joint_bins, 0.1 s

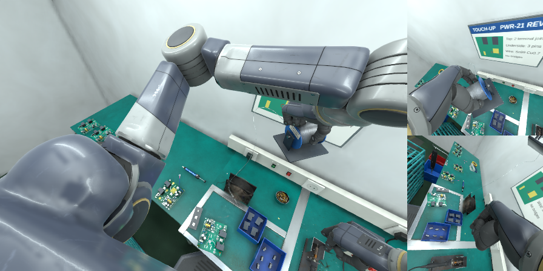R joints 87 28 -74 119 67 -101 -50, 345 -202 403, 1 4 -100, 38 92 4, 0, tips 21 44 80, 17 46 124, 6 43 74, -10 40 66, -22 39 60. L joints 7 112 -76 95 73 -116 131, 459 -6 659, 21 -21 -96, -71 -71 0, 41, tips 14 -17 124, 23 -74 126, 5 -74 126, -10 -43 56, -22 -42 51. Torso joints 828. Base. Head 35 48. Camera 99 45 937, 55 38 -74, 57 -82 0

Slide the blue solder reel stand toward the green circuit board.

129 127 127 128 127 128 127 0 128 128 128 128 128 128 128 128 128 128 128 128 128 128 128 123 128 125 126 127 128 131 72 128 128 128 128 128 128 128 128 128 128 128 128 128 128 128 129 128 128 128 128 128
